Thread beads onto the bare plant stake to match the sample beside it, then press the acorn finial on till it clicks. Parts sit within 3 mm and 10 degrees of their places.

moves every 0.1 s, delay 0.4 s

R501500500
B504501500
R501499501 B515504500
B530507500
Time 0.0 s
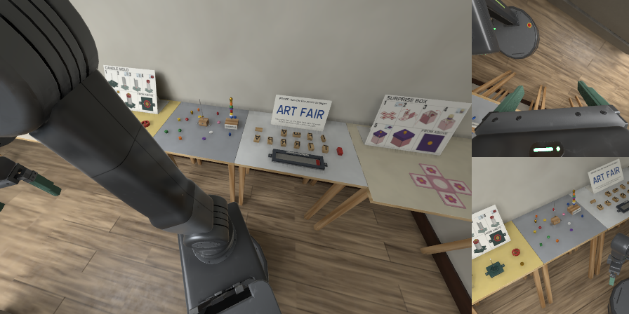C551 R369596293500600500406500465110e457509284

B543510500
B552512500
B557514500
B556514500
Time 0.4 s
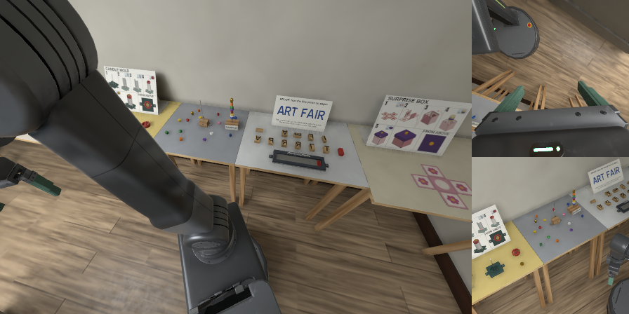C550 R369596293500600500407500464110e456509285

B552512500
B543510500
B531507500
B516504500
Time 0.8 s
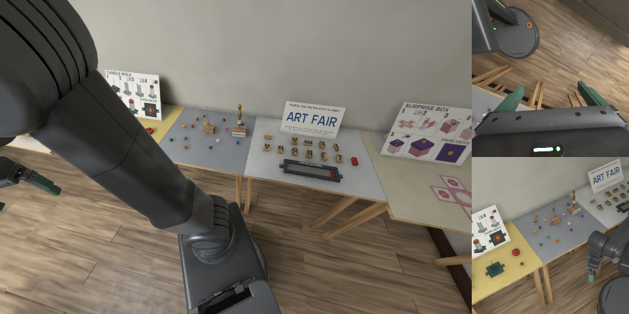C551 R369596293500600500406500465110e457509284

hold
hold
hold
hold
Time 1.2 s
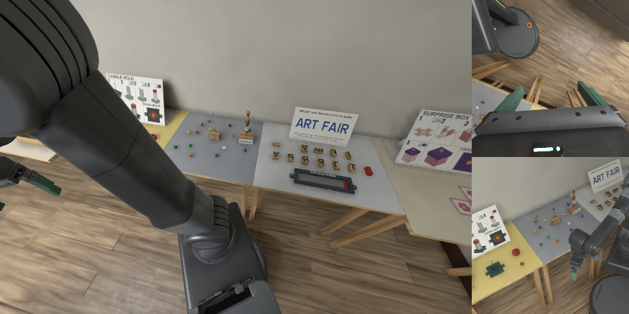C551 R370596293500600500406500465110e458509283

hold
hold
R503500501500500500460
R510502505499502500460
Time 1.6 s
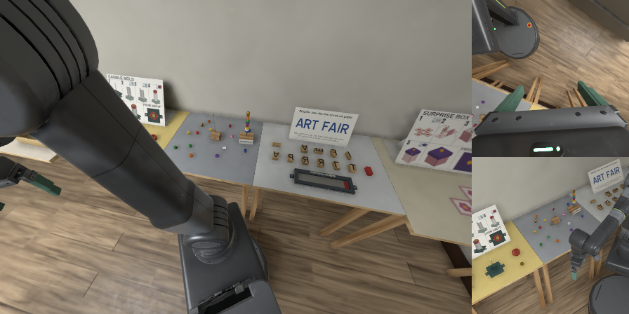C551 R369596293500600500406500465110e457509284

R520504510499505500460
R533506516498507499500
R542508521497509499460
R546509524496510499468
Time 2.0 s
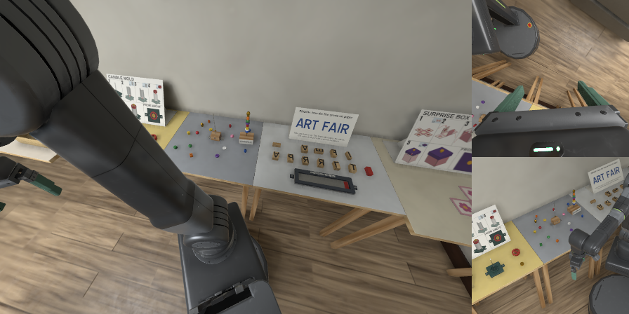C551 R371597294500600500406500466110e458509284

R548509524496511499500
R549510524497511499500
R549510524497511499500
R549510524497511499500
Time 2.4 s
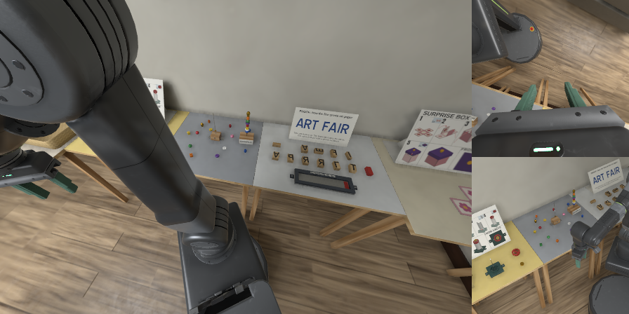C551 R387600302501600495403500478044e470507286

R548509524497511499500
R548509525497511500500
R547510525496511500500
R547510525496512500500
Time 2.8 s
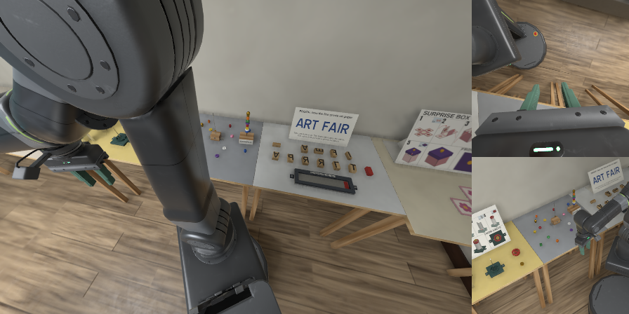C551 R407604312500599490400500494044e484506285

R547510526497512499500
R547511527497511499500
R546511527497511500500
R545510527497512500500
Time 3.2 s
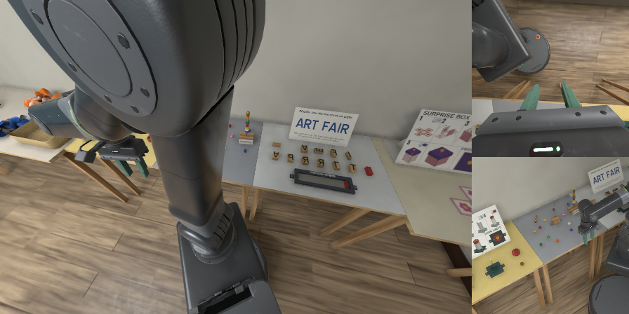C551 R427609323497599484401499511044e491507280

R545510528497512500500
R545511529497512500500
R545512529497512501500
R545512529497512501500
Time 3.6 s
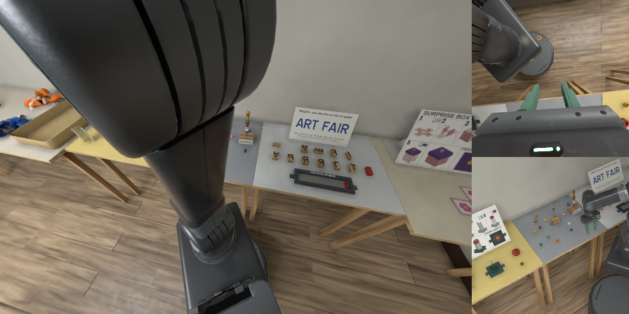C551 R447613334493598479404499528044e488507277

R545512530496512501500
R544512531496512501500
R543513532497512501500
R542513532497512501500
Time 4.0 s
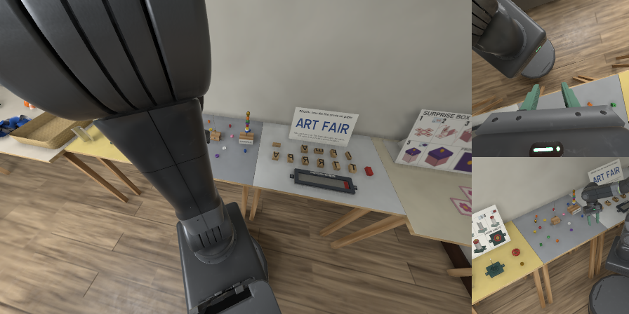C551 R466618345487596476411499545044e481506286

R542513533497512501500
R541514534497513502500
R540514535497513502500
R539515536497513502500
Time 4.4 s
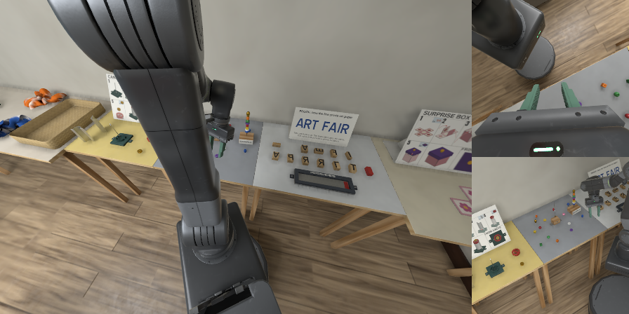C551 R484623358479594473421500561044e481508305

R538515536498513503500
R536516537498514503500
R534516537498514503500
R532517539498514504500
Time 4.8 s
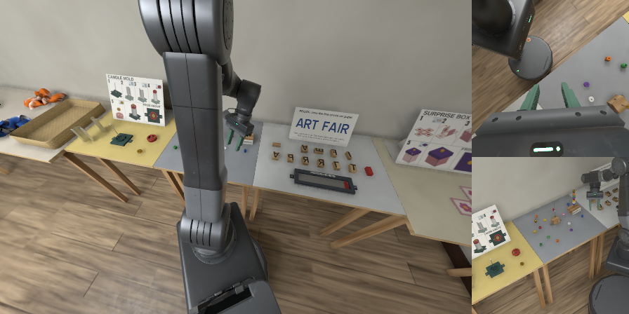C551 R501629373470592473434500575044e489514325

R530517540498514504500
R528518542498514504500
R525519543499515504500
R521521544499515504500
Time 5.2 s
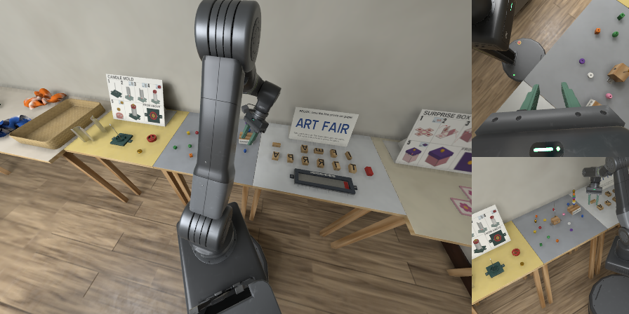C551 R516636390460589477451500587044e501524342

R518521545499515504500
R513522547500515504500
R509523549500514505500
R503524549501514505500
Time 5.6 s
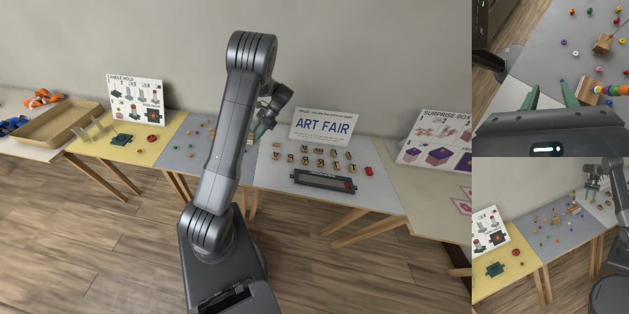C551 R526645408450585484470501596044e512539356

R498525549501514504500
R491524549501513504500
R486524548501512504500
R482523544501511503500
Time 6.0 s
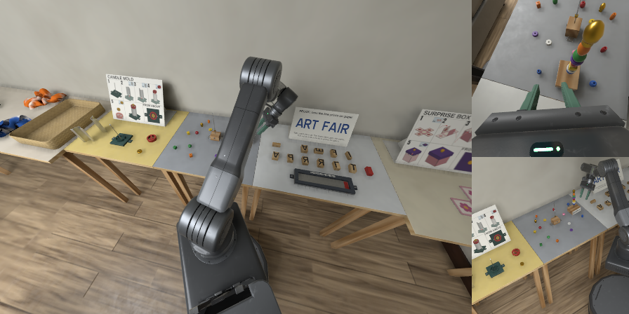C551 R531655429442581494491501600044e519556368

R481520538501510503500
R483515528501507502500
R487509519501504501500
R492503509
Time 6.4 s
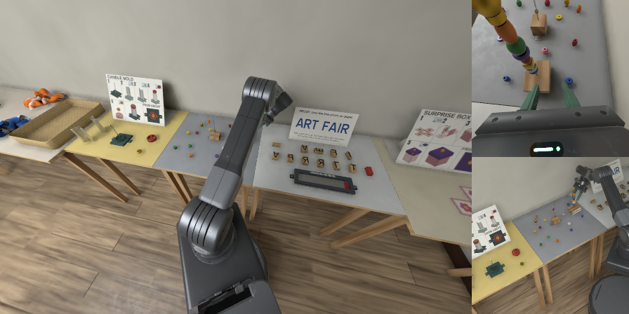C551 R526666449438578505509501600044e519573377

R496501502501501500500
hold
hold
hold
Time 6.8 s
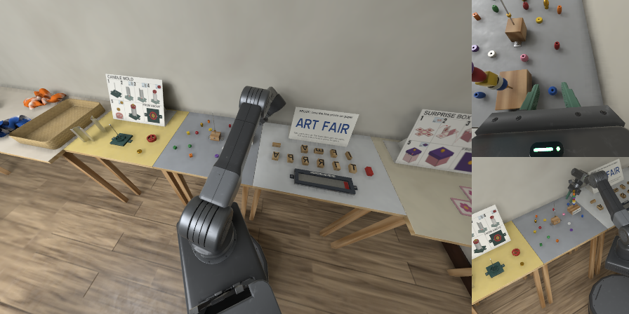C551 R521671458437577509515501599044e517581381

hold
R499498498
R499497498
hold
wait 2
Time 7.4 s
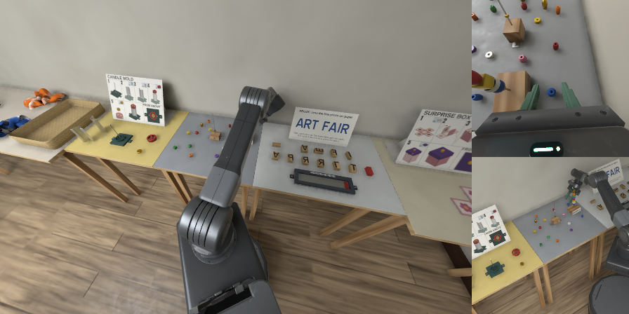C551 R521671458437577510516500599044e517580381

R499505499
R499512499
R499517499
R500518500
R500515499
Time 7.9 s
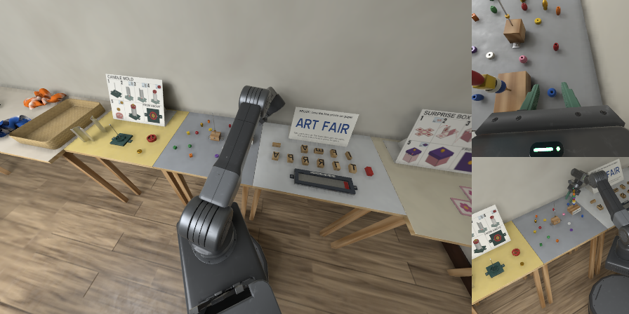C551 R521671458437577510516500599044e517580381

R499512499
R499506499
R499503499
hold
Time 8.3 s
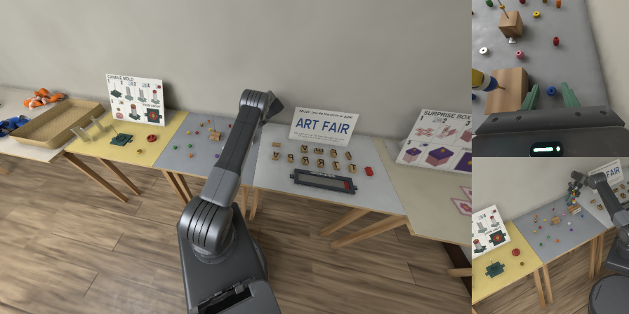C551 R521678458437577510516500599044e518586382

R500500499500500500460
R500499499500500500460
R500499498500500500460
hold
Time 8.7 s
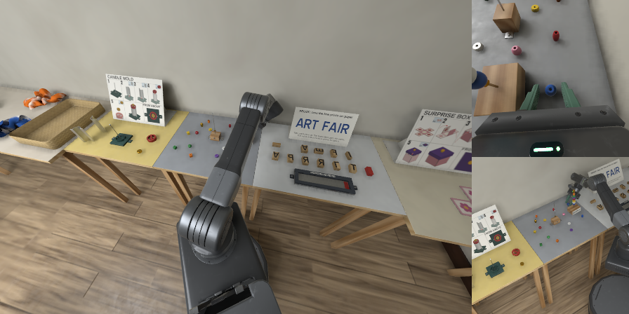C551 R521681458437577510516500599044e518587383

R499499499500500500462
hold
hold
hold
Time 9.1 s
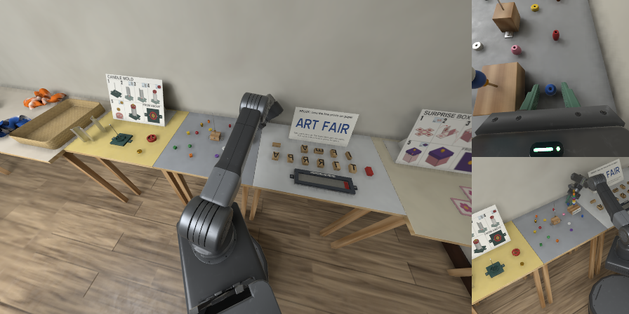C551 R521681458437577510516500599027e518587383

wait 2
R497488501500502500500
R493477504500503500500
R484466509501504500500
R474461514501506500500
R467458516500506500500
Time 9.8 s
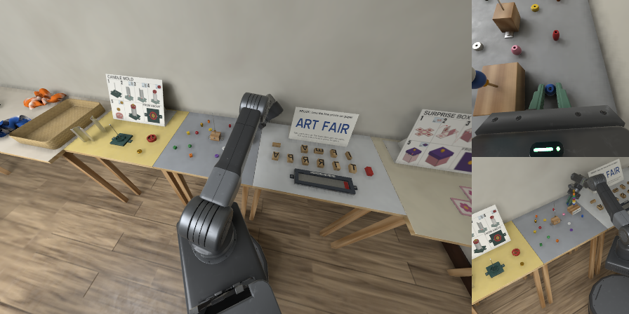C551 R521681458436577510516500599022e518586382

R463459516500506500500
R461461513500506500500
R459461509500506500500
R457462503500507500500
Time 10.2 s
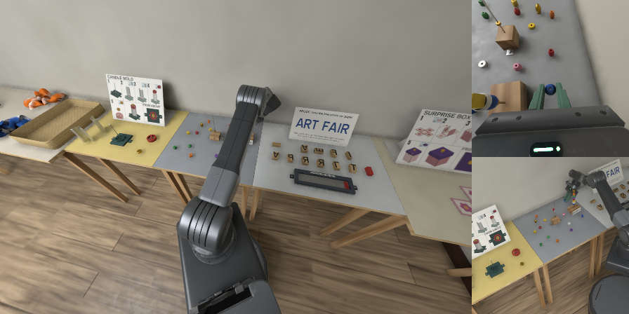C551 R513667463437576515523500597022e511574381

R457463496500507500500
R459465486500507500500
R461467477500507500500
R464471469500508500500
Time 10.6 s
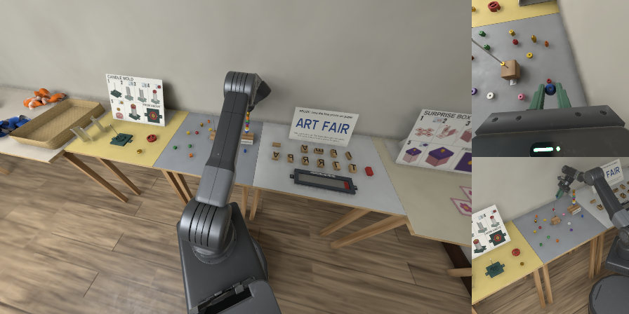C551 R496651469439577520532500595022e500561377

R467475462500507500500
R472480458500506500500
R477485459500506500500
R483490467500504500500
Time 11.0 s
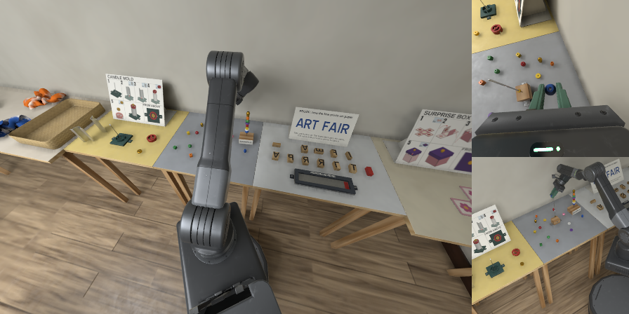C551 R479636462442577527542500591022e490542365

R489494477500503500500
R494497488
hold
hold
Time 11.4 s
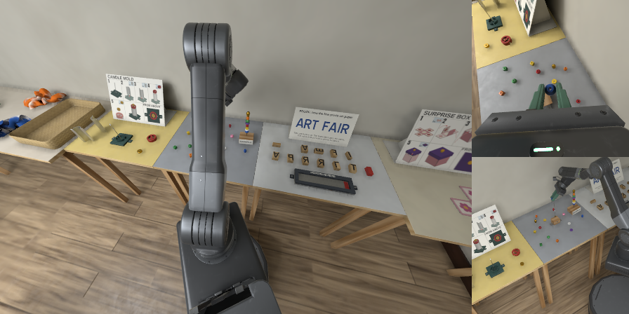C551 R468629446445576533551500586022e484528350

hold
hold
R500502499
R500504499
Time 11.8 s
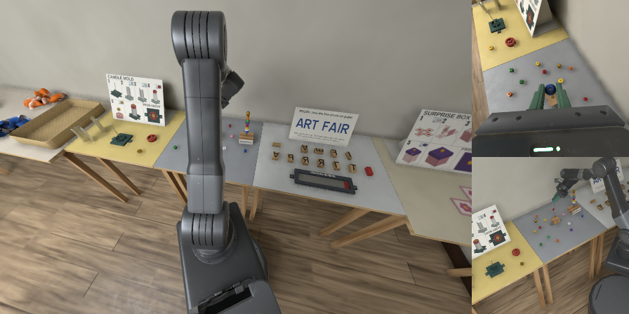C551 R466628442445576534553500585022e483526348

R500506499
R500507499
R500508499
R500508499
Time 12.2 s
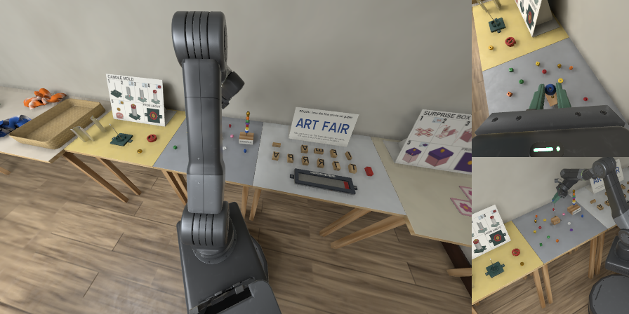C551 R466629442445576534553500585022e483526348

R500509499
R499513499
R499520499
R499527499
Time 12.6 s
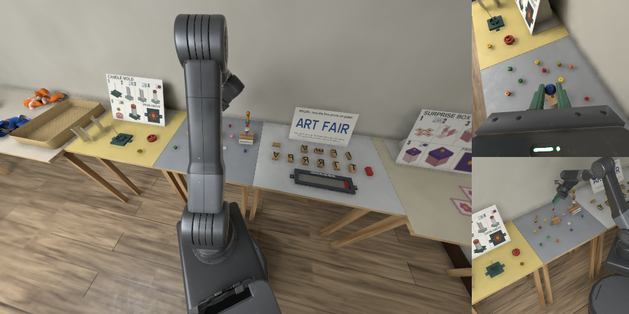C551 R466633442445577534553500585022e484528350

R500532499
R500535498
R500536498
R500535499
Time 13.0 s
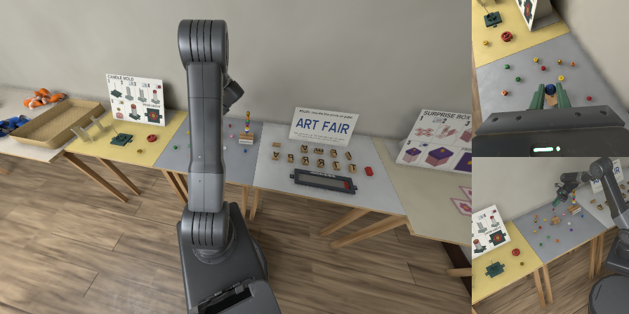C551 R466643442445576534553500585022e484531355

R500529499
R500520499
R500512498
R499506498500500500522
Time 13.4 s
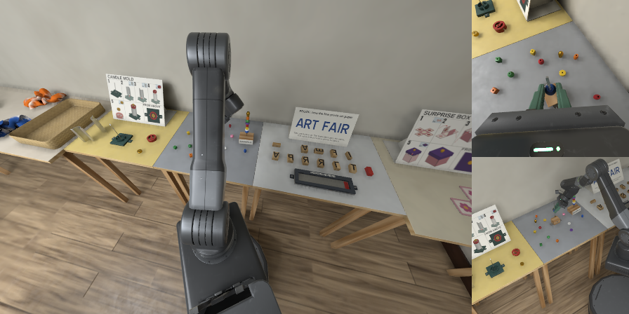C551 R466657442445576534553500585022e485539363

R499502499
hold
hold
hold
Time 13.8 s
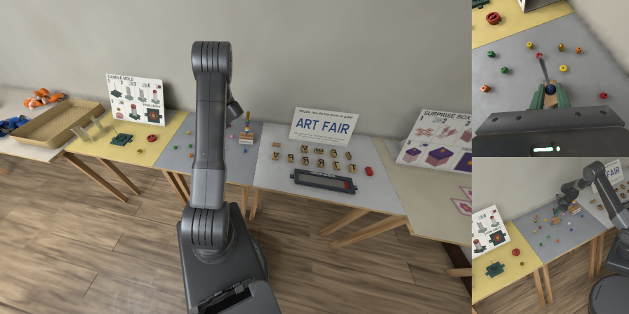C551 R466664442445576534553500585022e485543366

hold
hold
hold
R507501492499500498500
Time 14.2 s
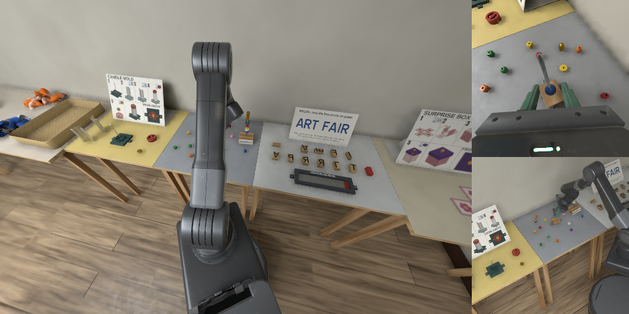C551 R466664442445576534553500585044e485543366

R515504484498500496500
R521507472497500494500
R523511464496500493500
R521512460495500493500
R518513462496500494500
R513511470497500495500
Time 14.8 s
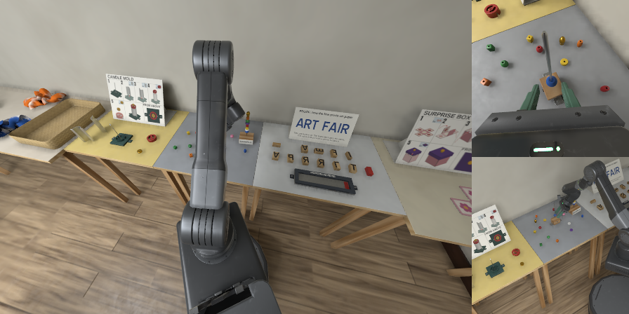C551 R472665435449580532553500585044e487541364

R509507480498500497500
R504503489
hold
hold
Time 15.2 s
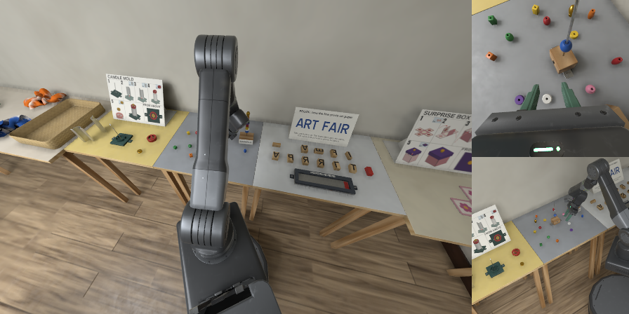C551 R480671421456586527553500585044e489538362

hold
R499505499
R499511499500500499500
R499517499
R498519499
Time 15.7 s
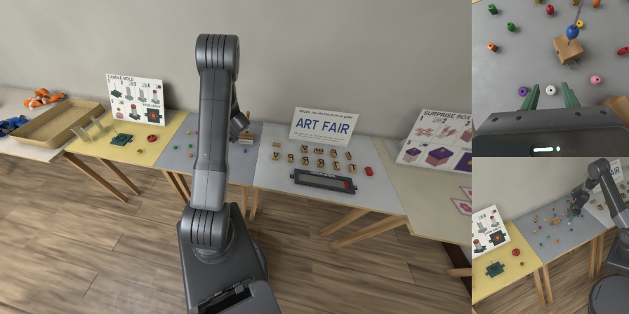C551 R481672418457586527553500585044e490538361

R499516499
R500511499
R500505498
hold
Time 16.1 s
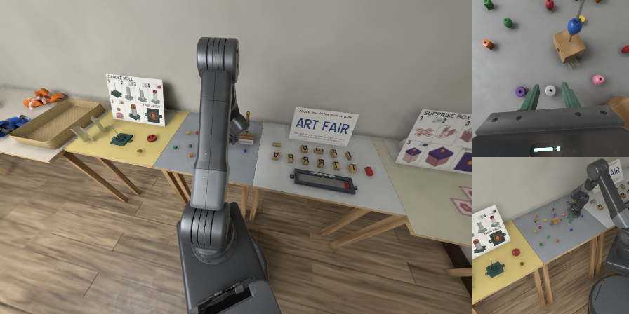C551 R480678418458587526553500585044e490542365

hold
R499499499500500500460
R499499499500500500460
R499499499500500500460
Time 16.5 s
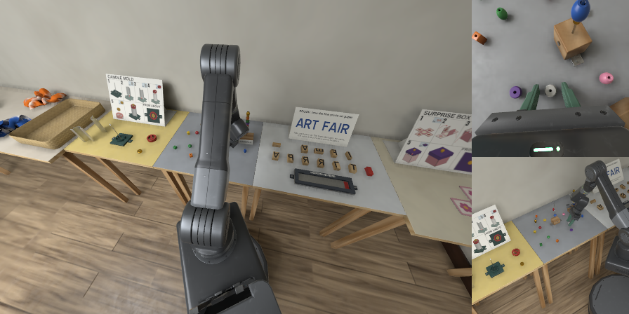C551 R480682418458587526553500585044e490545367

hold
R500499499500500500464
hold
hold
hold
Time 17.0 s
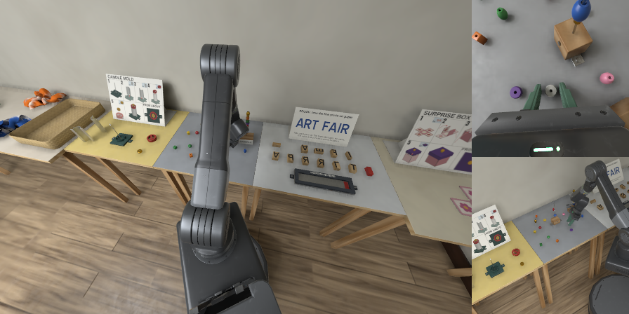C551 R480682418458587526553500585025e490544367

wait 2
R499489500500498500500
R499478501500496500500
R498465504500493500500
R496457507500492500500
R495451511500491500500
R494450514500490500500
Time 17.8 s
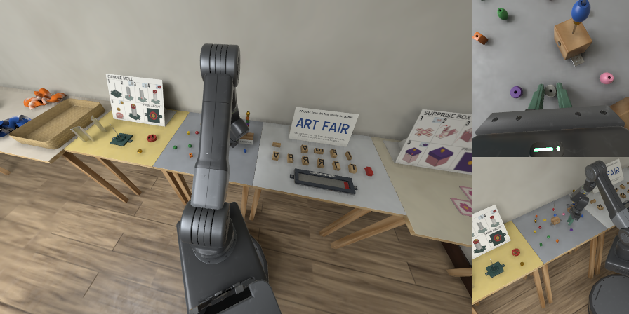C551 R480679418457587525551500586025e490542365

R492450516500490500500
R491451518500491500500
R488453520500491500500
R485456522501491501500
